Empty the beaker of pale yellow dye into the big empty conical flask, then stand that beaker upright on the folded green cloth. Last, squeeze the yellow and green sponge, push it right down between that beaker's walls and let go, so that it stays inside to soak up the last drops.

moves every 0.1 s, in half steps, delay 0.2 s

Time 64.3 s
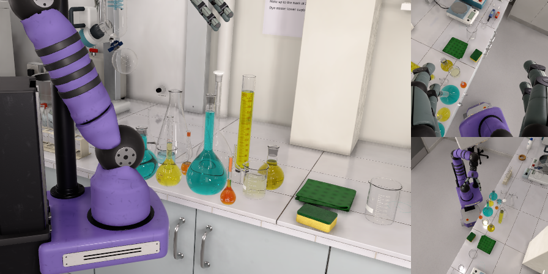C519 R510520527567573489499486401126t518426647i518574647m482574647r482426647e415511481

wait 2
R502504501499498504500
R508512501495494507500
R514518501492490510500e510494508
R516526502490488513500e512492513
R518532503491484518500e518490514
R525538503489478522500e524488516
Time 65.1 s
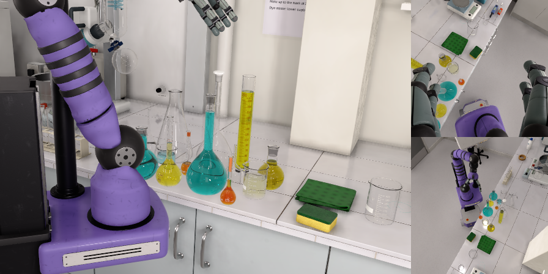C519 R512523527563577489506482402126t518426647i518574647m482574647r482426647e417510482

R526546504488474525500e529486518
R526552504487472527500e536486519
R529554503491468529500e538486519
R531558504492464531500e541486521
R529560503494460532500e548486521
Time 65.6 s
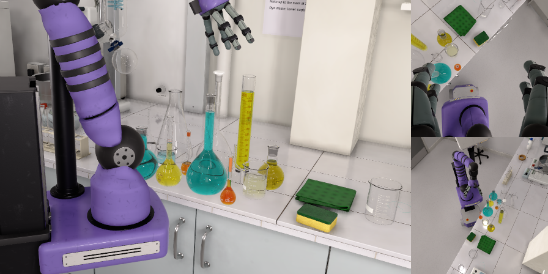C519 R518536528546589493533476409126t518426647i518574647m482574647r482426647e424507486

R529564503498458532500e548486519
R529564499503456529500e551488518
R529564499508456529500e555490518
R528562500511456526500e558492517
R528562500515454521500e559494513
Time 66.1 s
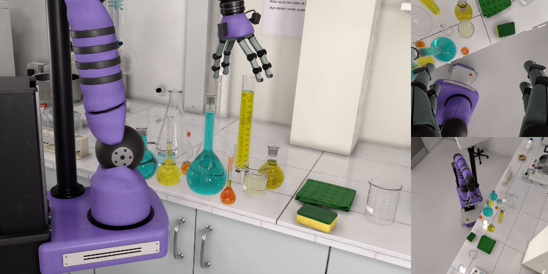C519 R525554529518598505572490431126t518426647i518574647m482574647r482426647e437503492

R527560498520456519500e560496511
R527558496524458516500
R528554494526460510500
R528552494527464507500
R529550492529468503500
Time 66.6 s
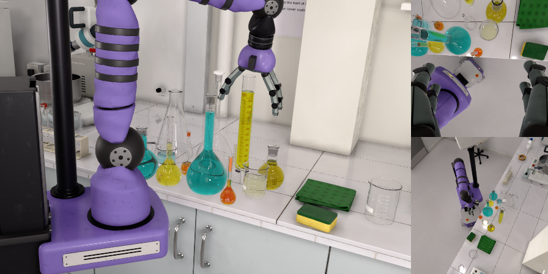C519 R533571529493597525593515467126t518426647i518574647m482574647r482426647e454501495

R530546490529470499500
R527544487528474494500
R527540487529478492500
R527538487525480491500
R525534486522484489500
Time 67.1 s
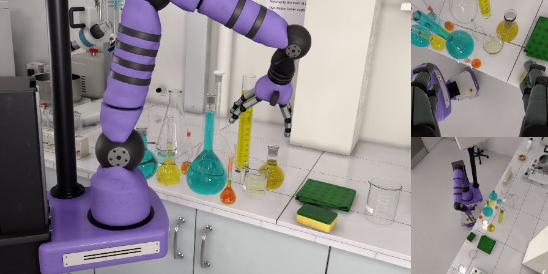C519 R540584527483587547598519500126t518426647i518574647m482574647r482426647e470503496

R521530485520488488500
R519528486518490488500
R518524488515492489500
R515520489512494492500
R511516489509496493500
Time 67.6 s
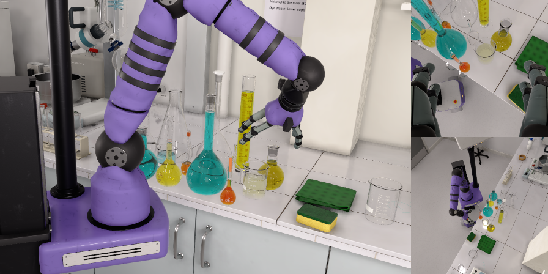C519 R547593524485578561598507516126t518426647i518574647m482574647r482426647e482506494

R507512492507498494500e512504503
R504506495504498495500
hold
hold
hold
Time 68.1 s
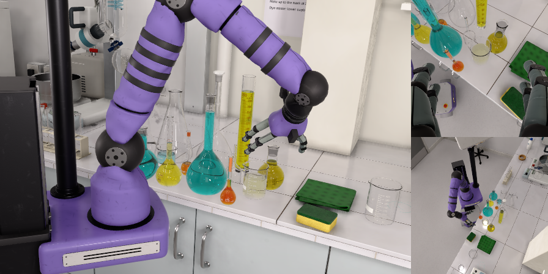C519 R549596522487574566598500520126t518426647i518574647m482574647r482426647e487507493

R500506506t500501500i500499500m500499500r500501500
R497514512t500507500i500494500m500494500r500506500
R495524524t500512500i500488500m500488500r500512500
R494534532t500511500i500489500m500489500r500511500
R492540536t500509499i500489499m500489499r500511499
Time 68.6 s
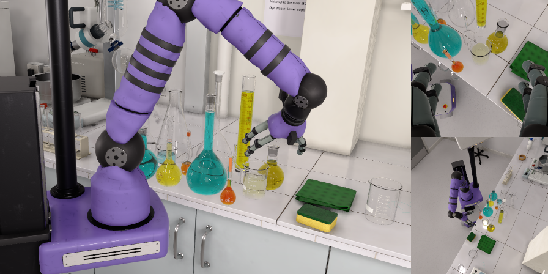C519 R549598524487574566598500520123t518431647i518570647m482570647r482430647e487508494

R492540536t500506500i500489500m500489500r500511500
R492538536t500505500i500496500m500496500r500504500
R491536533t500505500i500495500m500495500r500505500
R491526522498502499500t500501500i500498500m500498500r500502500
R494516510t500505501i500483500m500483500r500517500
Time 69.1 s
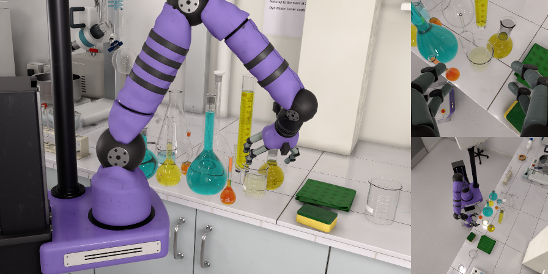C519 R547609534486574566598500520095t518444647i518555647m482555647r482445647e491509496

R497508507500500500500t500499500i500498500m500498500r500502500
R500502506t500502500i500497500m500497500r500503500
R499498504t500501500i500506500m500506500r500494500
Rt500502500
R500498500
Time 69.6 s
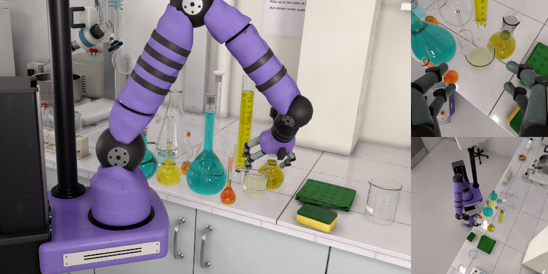C519 R546613536487574565598500519085t518447647i518548647m482548647r482452647e493510497

R503500499
R501506503500500500500
R500516511
R499532525
R497550540
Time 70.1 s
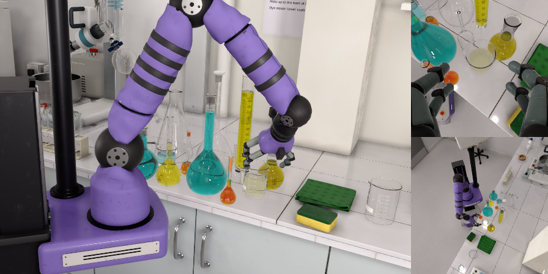C519 R546614537487574565598500519086t518448647i518551647m482551647r482449647e493510497

R494558547
R494556547
R493546540
R492534531
R494524521
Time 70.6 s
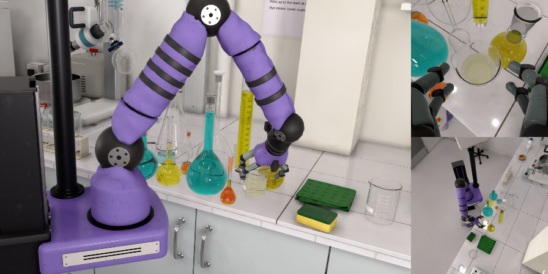C519 R545628549487574565598501519087t518448647i518551647m482551647r482449647e502515501

R495514513
R497506507
R499502502
R500500500
Rt500505500i500498500m500498500r500502500
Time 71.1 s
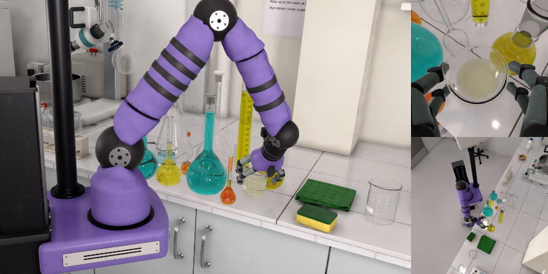C519 R544633553487574565598500519087t518448647i518551647m482551647r482449647e505518503

Rt500507500i500496500m500496500r500504500
hold
Ri500496500m500496500r500504500
Ri500496500m500496500r500504500
Ri500496500m500496500r500504500
Rt500501500i500496500m500496500r500504500
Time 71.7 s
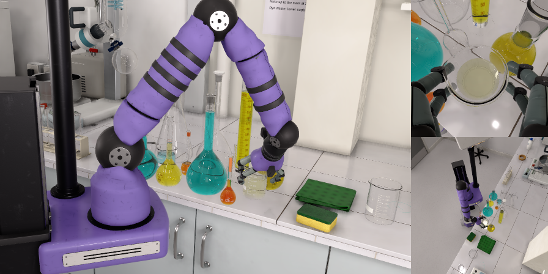C519 R544633553487574565598500519076t518455647i518547647m482547647r482453647e506518503

Rt500503500i500496500m500496500r500504500
Ri500496500m500496500r500504500
Rt500504500i500495500m500495500r500505500
Rt500499500i500495500m500495500
Ri500495500m500495500r500499500
Rt500500499i500499500m500499500r500500499
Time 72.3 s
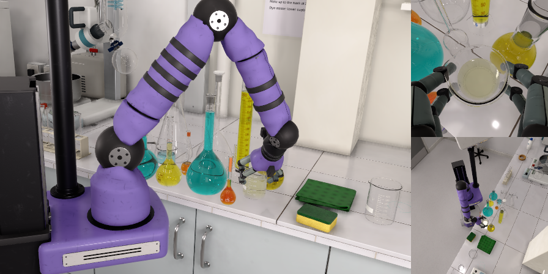C519 R544633553487574565598500519066t518458647i518540647m482540647r482459647e505518503

Rt500510499i500487498m500487498r500514498
Rt500520497i500474494m500474494r500528494
Rt500526495i500465489m500465489r500537490
Rr500535490
hold
Rr500534491
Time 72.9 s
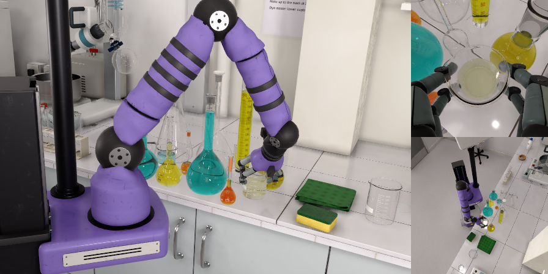C519 R544633553487575565598500519060t519460646i518536647m482537647r482461646e506518503

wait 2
R500492500
R500484500
R498468499
R498452499
R501424498500496500500
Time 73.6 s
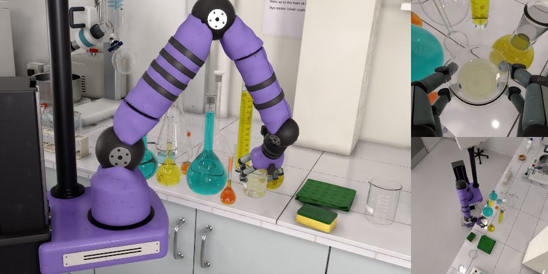C519 R544630553487575565598500519060t519461646i518536647m482537646r482462646e504517503

R501404498500492500500
R500394500500492500500
R500394500502494501500
R500396500502494501500
R501396498500492500500
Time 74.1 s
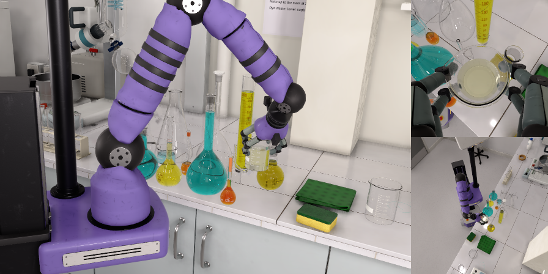C519 R544607553484575565597500524060t519461646i518536647m482537646r482462646e491510502

R500394500500492500500
R500396500500492500500
R502396501502492501500
R501396503502492501500
R499396504500492500500
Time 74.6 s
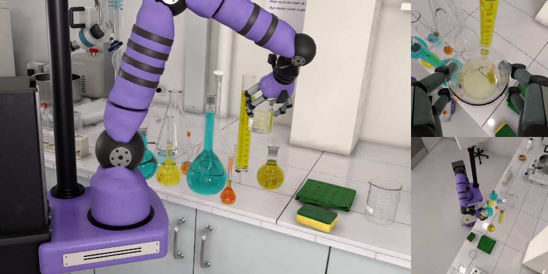C519 R544578553480575563595500531060t519461646i518536647m482537646r482462646e480505500

R492396510500490500500
R483402521500486500500
R474410537501482498500
R461426555501478498500
R451446569501474498500
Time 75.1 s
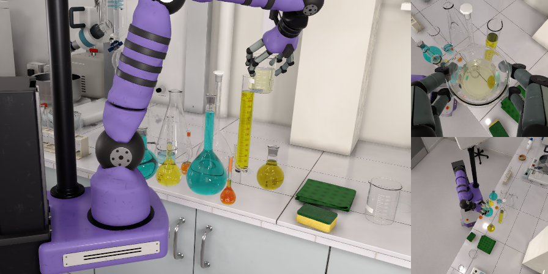C519 R542550557473575560591500541060t519461646i518536647m482537646r482462646e477505500

R445466577501474498500
R441482582499474497500
R437492582499472497500
R439498583499472497500
R441500584499474497500
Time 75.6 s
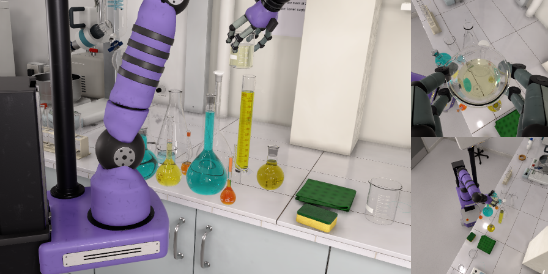C519 R527539577461577551578498562060t519461646i518536647m482537646r482462646e479505505

R439500583501474498500
R437500582501474498500
R439500583499474497500
R439504583497472497500
R440514580497472492500
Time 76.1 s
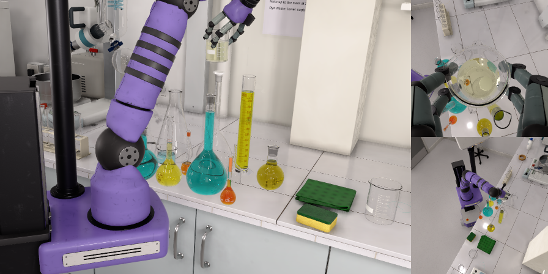C519 R510540600451578539560498580060t519461646i518536647m482537646r482462646e484509516

R448536570495476485500
R457556554494478478500
R471572534491482473500
R484582517490486470500
R493586506492490467500
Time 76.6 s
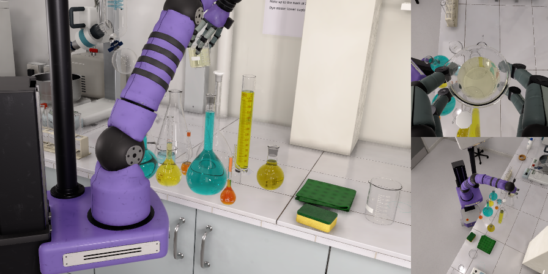C519 R496550619455587522538497592060t519461646i518536647m482537646r482462646e486517534

R497588501492492467500t500526494i500464489m500464489r500537490
R496578499492492471500
R498564499494494476500
R498544499497496481500
R499526497496498488500
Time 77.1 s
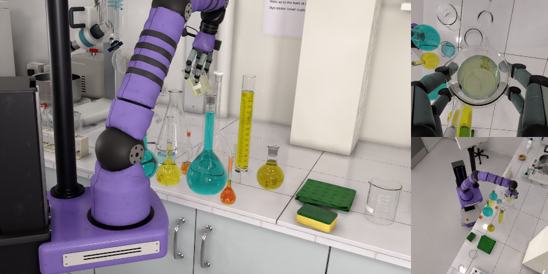C519 R495574621480598510528496596059t519461646i518536647m482537646r482462646e479515536

R498510499
R500502500501500498500
hold
hold
hold
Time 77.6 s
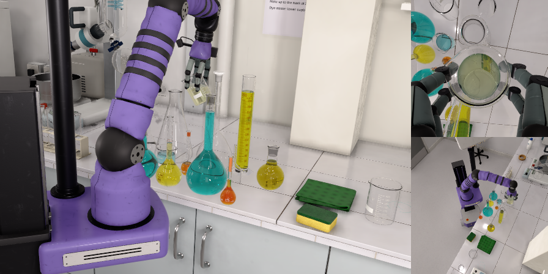C519 R495580621488599508526495596059t519461646i518536647m482537647r482462646e477514536

hold
hold
hold
hold
hold
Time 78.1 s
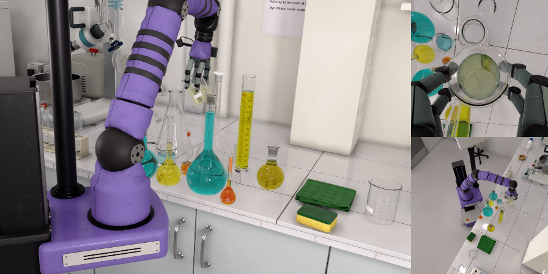C519 R495580621488599509526495596059t519461646i518536647m482537647r482462646e477514536

hold
hold
R498496499498500495500
R494496500498500488500
R487496499497500481500
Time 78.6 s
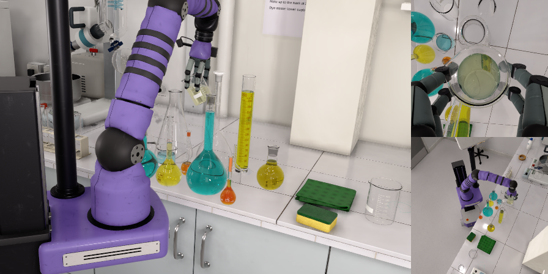C519 R495580621488599508526495596059t519461646i518536647m482537647r482462646e477514536

R483496500493500474500
R481496503493500469500
R481496503496500468500
R485494500496500468500
R491492501496500473500
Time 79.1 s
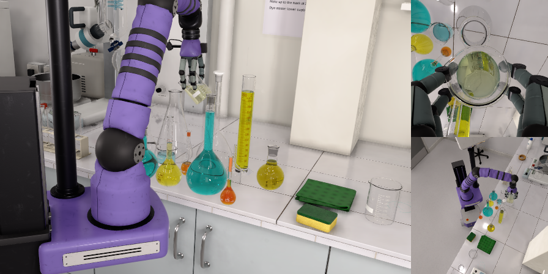C519 R492580621511599503525494597059t519461646i518536647m482537647r482462646e470513537

R495494502496500479500
R496498500496500483500
R494498498497500486500
R496496499498500488500
R496494500499500491500
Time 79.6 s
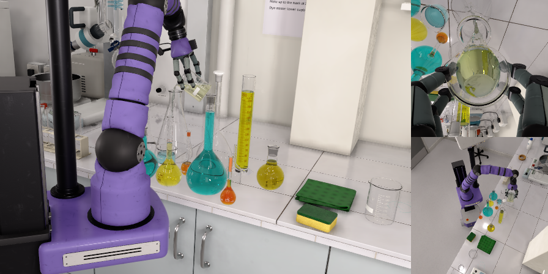C519 R490579621532595499524493597059t519461646i518536647m482537647r482462646e464513539

R497496501499500491500
R496498499497500490500
R496498499497500490500
R496496500499500491500
R496496500499500491500
